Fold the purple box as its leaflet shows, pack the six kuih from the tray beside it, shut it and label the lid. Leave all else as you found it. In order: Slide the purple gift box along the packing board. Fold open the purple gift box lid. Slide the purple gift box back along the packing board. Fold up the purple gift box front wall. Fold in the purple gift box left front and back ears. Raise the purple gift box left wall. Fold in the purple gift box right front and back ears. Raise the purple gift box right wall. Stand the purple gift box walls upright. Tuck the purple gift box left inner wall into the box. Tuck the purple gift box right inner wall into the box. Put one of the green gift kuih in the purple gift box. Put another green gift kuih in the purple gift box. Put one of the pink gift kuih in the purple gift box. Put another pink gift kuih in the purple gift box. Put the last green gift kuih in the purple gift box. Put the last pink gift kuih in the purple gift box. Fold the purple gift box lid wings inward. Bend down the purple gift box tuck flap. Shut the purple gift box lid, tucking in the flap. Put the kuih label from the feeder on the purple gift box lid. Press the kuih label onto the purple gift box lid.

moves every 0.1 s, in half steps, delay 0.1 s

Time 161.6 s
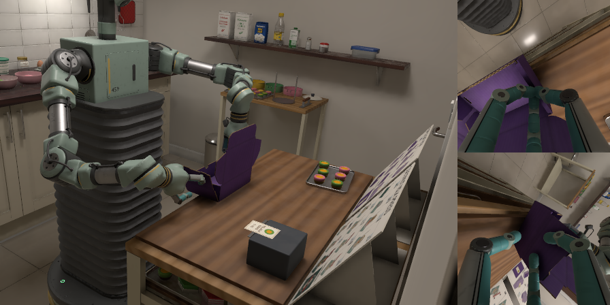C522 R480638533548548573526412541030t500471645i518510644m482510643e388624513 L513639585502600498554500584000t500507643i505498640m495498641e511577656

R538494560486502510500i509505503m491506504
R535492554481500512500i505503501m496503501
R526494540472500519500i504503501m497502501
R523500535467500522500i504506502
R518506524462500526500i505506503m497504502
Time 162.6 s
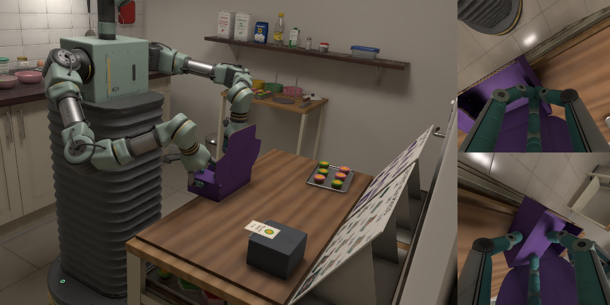C522 R488639546529585544546447571048t500470647i528518647m473517647e407610512 L513639584502600499554500584000t500507643i505498640m495498641e511577656

R507512510460500526500i500498500e561456517
R507514510462500526500i499498500m501499500
R507516508464500525500i499498500
R507518508465500523500i499498499m502498499
R506526505468500520500i499498499
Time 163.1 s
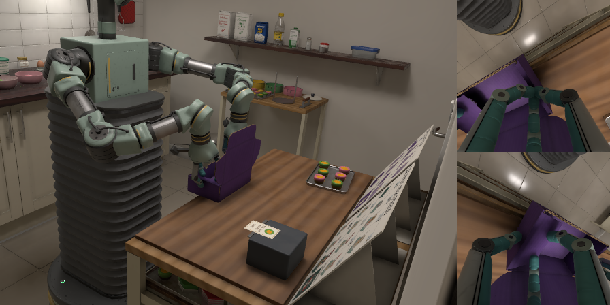C522 R489641547512598518554479582047t500469647i528517647m473516647e419600516 L513639584502600498554501584000t500507643i505498640m495498641e511577655

R502532501472500519500t500502499
R502536499479500514500i499498500
R500534500486500510500
R500526500
R500516500497500503500t500502499i497498499m503498499
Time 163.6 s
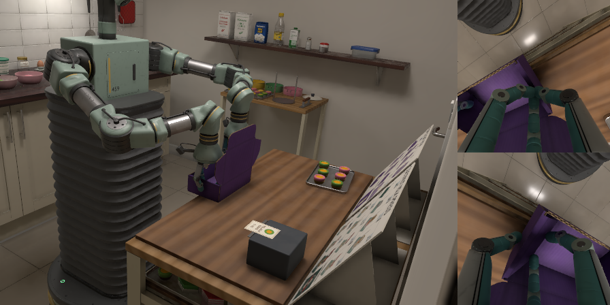C522 R489647547501600501555498584045t500470646i526516646m474516646e425598520 L513639585501600498554501584000t500507643i505498640m495498641e511577655

Rt500505499i493496498m507496498
Rt500506498i492495497m508495497
Rt500506499
Rt500504499i498498499m502498499
Rt500502500i501499501m499500501
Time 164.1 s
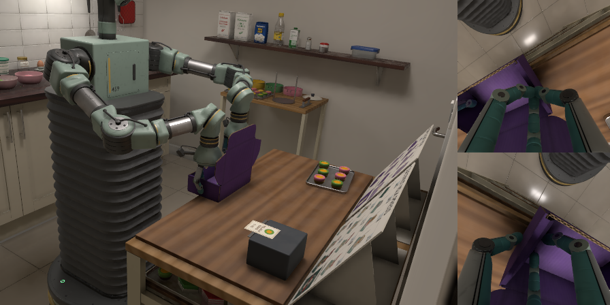C522 R489649547500600500555500584034t500472646i520513644m480513644e425599521 L513639584501600498554501584000t500507643i505498640m495498641e511577655

Rt500503499i500499500m500499500
R499500498503500497500t500512496i490493495m510493496
R498500494507500496500t500523490i478486486m522486486
R495500491509500495500t500528486i472483481m528483481
R495500491509500495500i480485485m521485485
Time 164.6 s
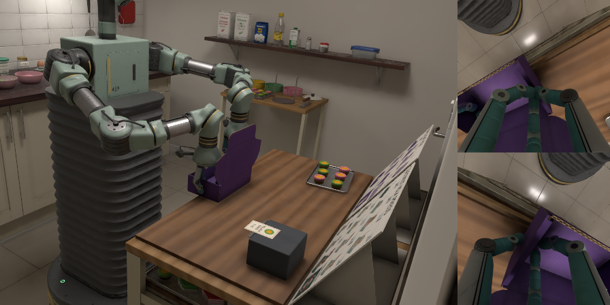C522 R489649546502600502555497584016t500475645i508509639m492509639e424599520 L513639584501600498554501584000t500507643i505498640m495498641e511577655

R495500489508500493500t500528486i484486488m516486488
R492500488508500493500
R492500488509500495500i483485487m516485487
Rt500525486i482485486m518485486
R498502492500500500500
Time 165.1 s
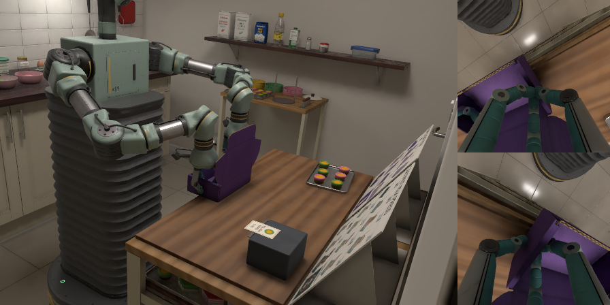C522 R487648545507599510554488583009t500482644i506508639m494508639e418602516 L513639584501600498554501584000t500507643i505498640m495497640e511577656

R498504494493500504500
R501508496486500508500t500524487i481484485m519484485
R502512499481500514500
R502514501477500515500t500523487i481485484m519485484
R503514503475500516500i480487484
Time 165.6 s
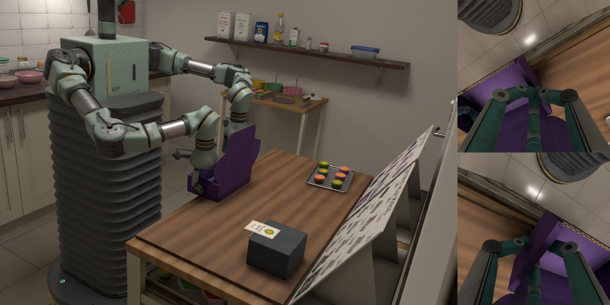C522 R487649544501600501555498584003t500485643i506505640m495505640e422599518 L513639584502600498554501584000t500507643i505498640m495497640e511577655

R503516503479500514500
R503516503483500511500
hold
Rt500522487
R500514500499500502500
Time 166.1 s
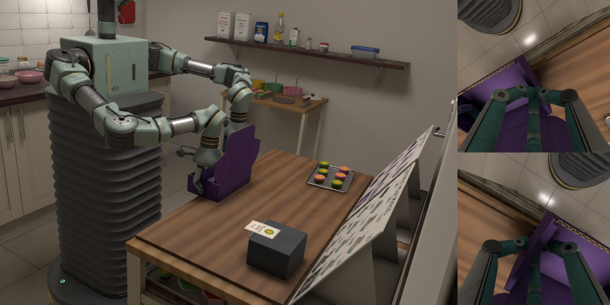C522 R487650544495599490555511583003t500485643i505505640m495505639e427596522 L513639584502600498554501584000t500507643i505498640m495497640e511577655

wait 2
R500508500506500498500t500520488i483488486m517488487
R500498500511500495500t500509495i494495496m505495497e485518492
R500488500516500491500t500495501i511504504m489504505
R501474502516500491500t500488503i518508506m481508507
R502444501t500487503i517508506
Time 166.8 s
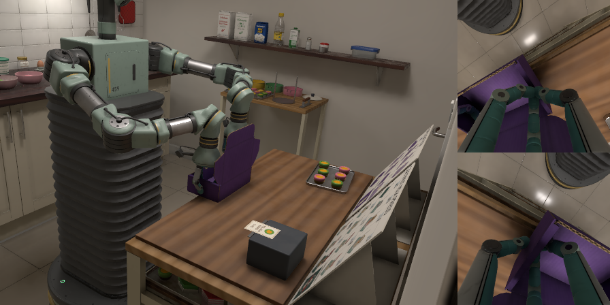C522 R487649544498600496555504583011t500482644i509507642m491507642e424598519 L513639584501600498554501584000t500507643i505498640m495497640e511577656

R500422500t500491503
R490420488t500498501
R482440480
R482468480
hold
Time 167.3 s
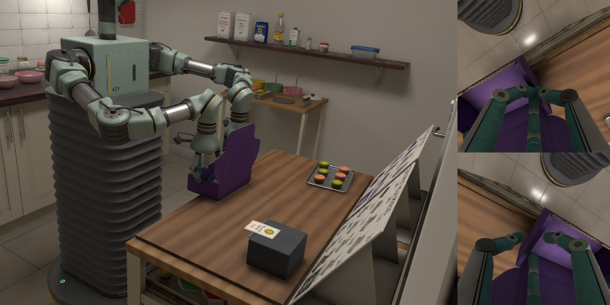C522 R486636543500600499555500584038t500472647i523513646m477513646e423589515 L513639585501600498554501584000t500507643i505498640m495498640e511577656

hold
hold
hold
R504510499500498500500
R504518499
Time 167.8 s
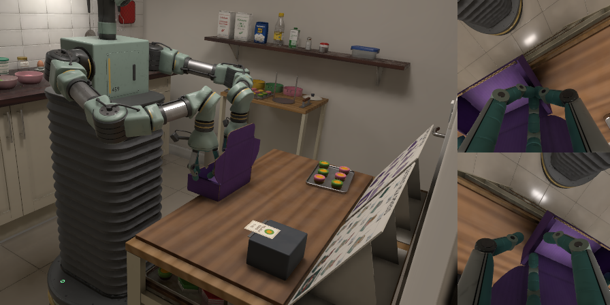C522 R484634542500600500555500584038t500472647i524513647m477513646e422588513 L513639584501600498554501584000t500507643i505498640m495498640e511577656

R504526499
R502524501
R502522499
R500524500m500501501
Rm500502501
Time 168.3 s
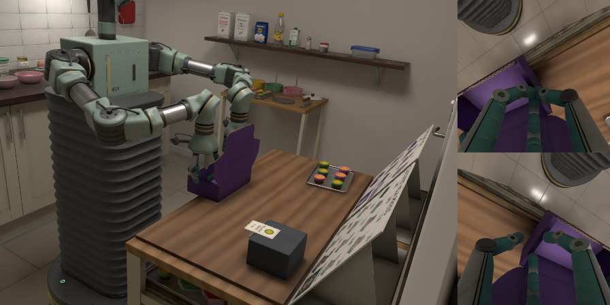C522 R485637542501600500554500584038t500472647i524512646m477512646e422591514 L513639584502600498554501584000t500507643i505498640m495497640e511578655

R499518498i499502502
R499502496i499503502
R499488496m499503502
R499486498i499503502
R500488500500500500500
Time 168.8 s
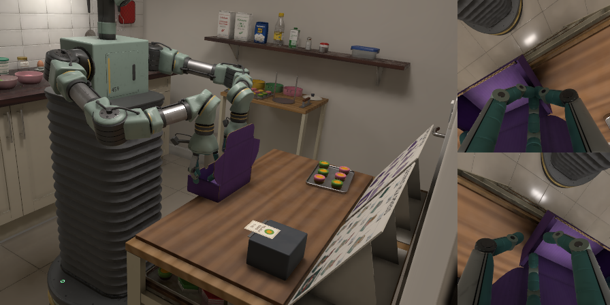C522 R485636541500600500554500584039t500472647i524514647m476514647e422589513 L513639584501600498554501584000t500507643i505498640m495497640e511577655

R501494502i500499500m500499500
Rm501499499
Ri500499499
R500496500 L494542508
R491484497e494496493 L494536508
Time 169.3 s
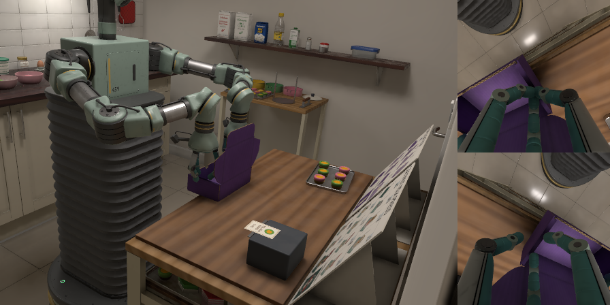C522 R485635541500600500554500584038t500472647i523514647m477514647e422588513 L513639584501600498554501584000t500507643i505498640m495498640e511577656

R479470494 L494528508
R472460490 L494520508503500503500
R471456486 L494514508
R477458478 L493506506
R487460469 L495500506
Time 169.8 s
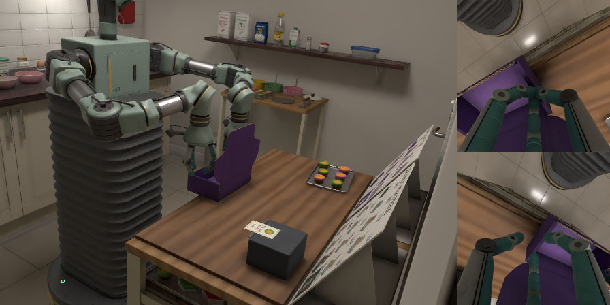C522 R480628539500600500554500584038t500472647i523514647m477514647e418583508 L513638585501600499554500584000t500507643i505498641m495497641e512577656

R496466459 L508496500t500505503i506495505m494496505
R503470455500498500500 L523494493t500495497i493503497m506504497
R509474452 L544496485t500503503i505496505m495497505
R511476451 L556498477t500497499i498500500m502501500
R511476451 L563498473t500488493i487507491m513507491
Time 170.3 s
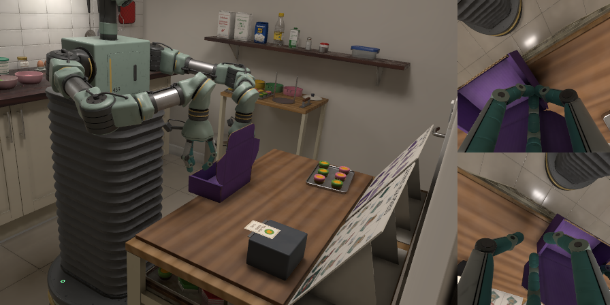C522 R481622529500600500553500585038t500472647i523514647m477514647e416578506 L519638583500600500554500584001t500509646i508496644m494496644e511576653

R509476453 L563500473t500481489i479511485m520512485
R508480462 L564500475500498500500t500486492i484508489m515509489
R505486476 L560500476t500489494i486507492m513508492
R501492489 L549500481t500490494i488506493m511507493
L536500487t500496498i495502498m504503498
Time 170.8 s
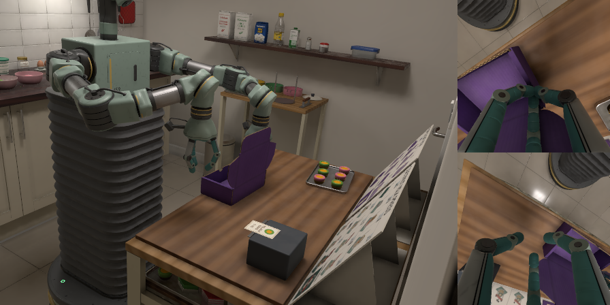C522 R483618521500600500553500585038t500472647i523514647m477514647e416576505 L532638577499600500553501585000t500507645i506497643m495497643e509577645

L519500494t500501500i502498501m497499501
Lt500501500
Lt500504502i504498503m494498504
L499498502t500503501i503498503m494498504
Lt500502501i503497504m494497505
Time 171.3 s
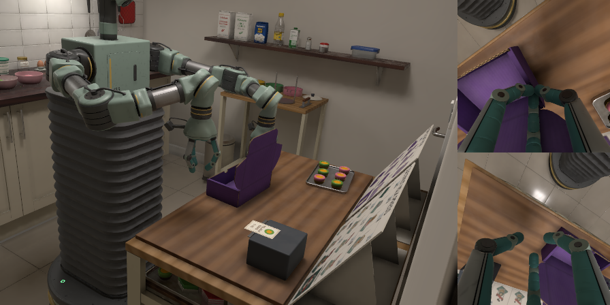C522 R483618521500600500553500585038t500472647i523514647m477514647e416576505 L536638575499600500553500585002t500510646i508497644m494496644e507577641

Lm493497504
Lt500499500i502497503
Lm494498504
Ri501500500m499500500 Lt500501500i504496502m493497503
R469496494t500499500i502500500m498501500 L488494508t500509500i512491502m485493503
R425494485 L476482518t500518500i522486501m475487501
R384490474 L464456527t500515500i523486500m473486501
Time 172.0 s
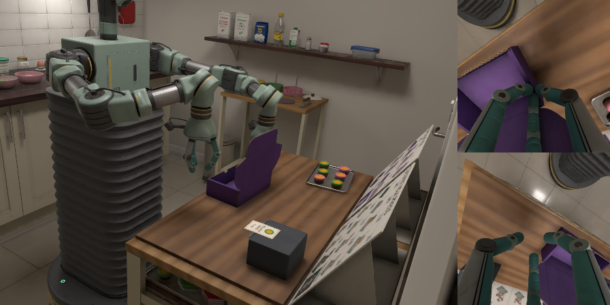C522 R482618521500600500553500585039t500472647i524514647m476514647e415576505 L536637576500600500553500585009t500514647i510494646m490494646e508576641

R362488470 L459426537i511494499m484491499
R357488469 L480422558i500501499m500500499
R358490471 L515444587m507503499
R387492479e400502471 L551476610498490499500i496503500m508504499
R431494487 L569494621492474494500
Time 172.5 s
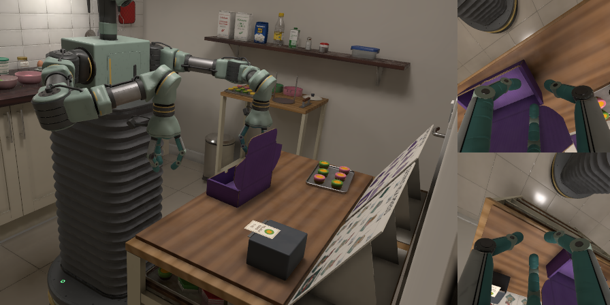C522 R454617514501600500554500584041t500471647i525514647m475515647e389574493 L531625585500600500553500585046t500528647i527484647m470484647e512569654

R472496496 L574500624488460489500
L572502625485452486500m501500500
L572502623485450484500
L569500621485450484500
L569500621485450484500
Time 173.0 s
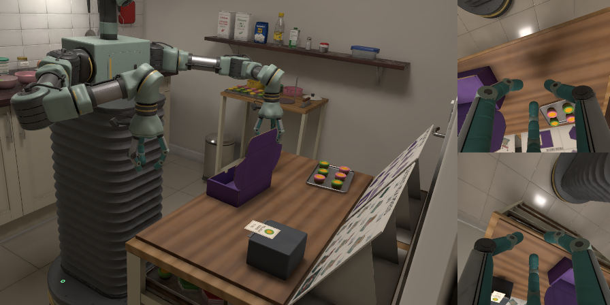C522 R446616513500600500553500585041t500471647i525514647m475515647e380574491 L549625614510599492525505597041t500528647i525486647m475486646e513571685

L569500619485450484500
L555500594488460487500
L531498556
L509498518497492497500
hold
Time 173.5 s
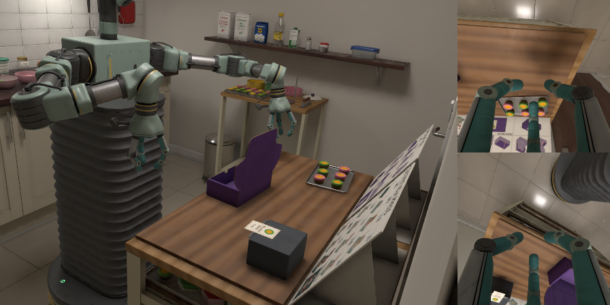C522 R446616513500600500554500584041t500471647i525514647m475515647e381574491 L561625633522597487498513599041t500528647i525486647m475485646e509572700

hold
L496496499
hold
R497496503
R494496502
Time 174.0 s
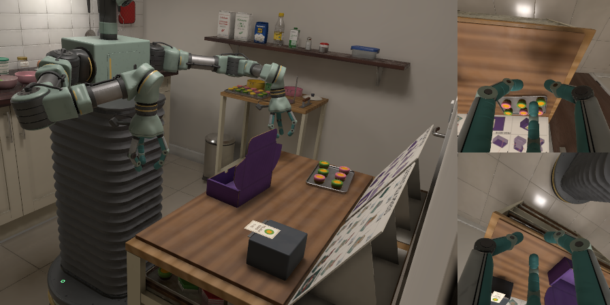C522 R446616513500600500553500585041t500471647i525514647m475515647e381574491 L562625633523597487497514599041t500528647i525486647m475485646e509572700

R494494502
R494496502
hold
hold
hold
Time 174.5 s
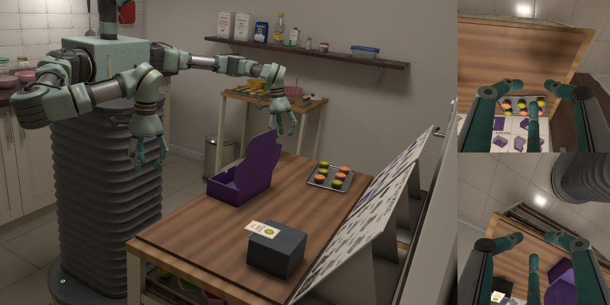C522 R445616513500600500554500584041t500471647i525514647m475515647e380573491 L562625633523597487497513599041t500528647i525486647m475485646e509572700

B500501499
B500506495
B501514487
B502525477
B504534468
B505543460
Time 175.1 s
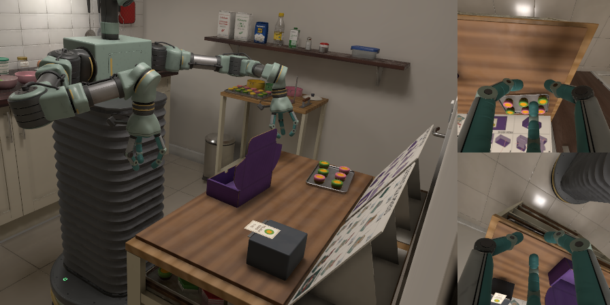C522 R443616514500600500556499583041t500471647i525514647m475515647e379574495 L564625631523597487501513599041t500528647i525486647m475485646e514572700

B506551453
B507558447
B508563442
B508567438
B509570434
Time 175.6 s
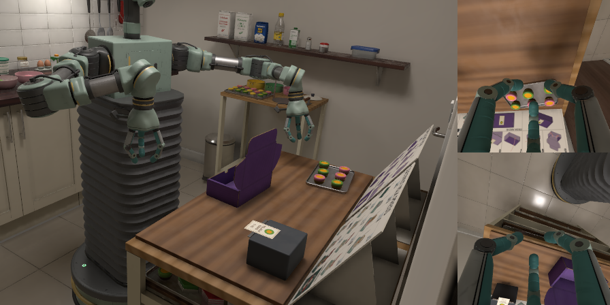C522 R441616528500600500571500571041t500471647i525514647m475515647e372574523 L581625620520597483519513597041t500528647i525486647m475485646e547572695

B510572432
B510573432
B509572433
B509570435
B509566438
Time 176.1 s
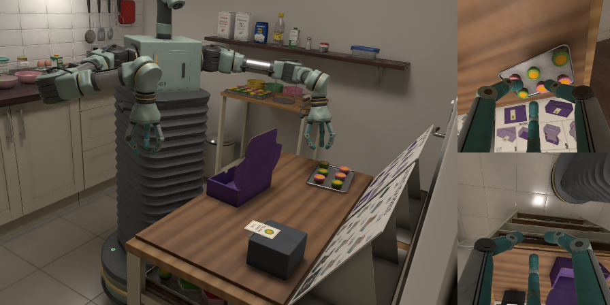C522 R440616544500600500585500553041t500471647i525514647m475515647e372574555 L598626601515597479541514590041t500528647i525486647m475485646e582572682

B508561443
B507555449
B505548455
B504540462
B503531470
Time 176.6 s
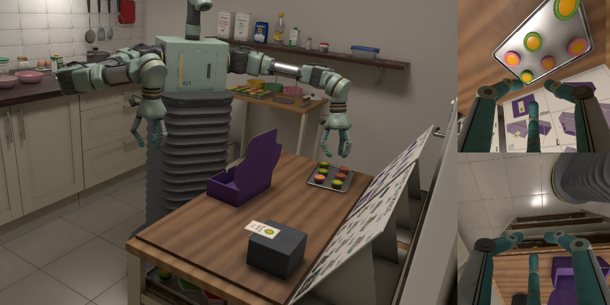C522 R442616556500600500593500536041t500471647i525514647m475515647e376574578 L608626584511597476557514581041t500528647i525486647m475485646e606572667

B502522480
B501512489
hold
hold
hold
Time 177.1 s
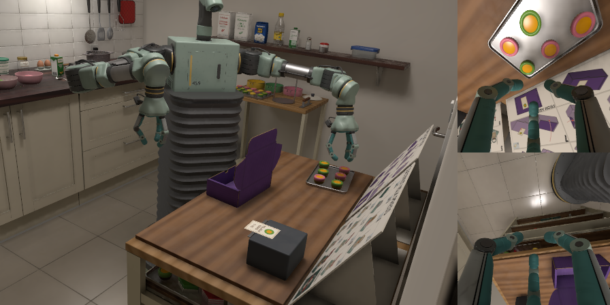C522 R443616560500600500595500531041t500471647i525514647m475515647e378574584 L610626579510597476561514578041t500528647i525486647m475485646e611572664

hold
hold
hold
hold
hold
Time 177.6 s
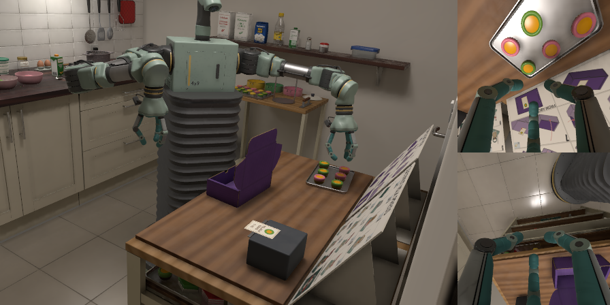C522 R443616560500600500595500532041t500471647i525514647m475515647e378574583 L609626579510597476561514578041t500528647i525486647m475485646e611572664

hold
L485540487500502500500t500505500i504498500m496498500
L473576476t500508500i507496500m493496500
L473580476t500507500
hold
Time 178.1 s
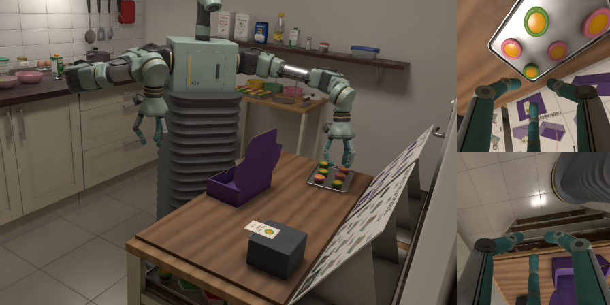C522 R443616560500600500595500532041t500471647i525514647m475515647e378574583 L606635576509597476561513578054t500535647i530483647m470482646e609577660

hold
L498496503
hold
hold
hold
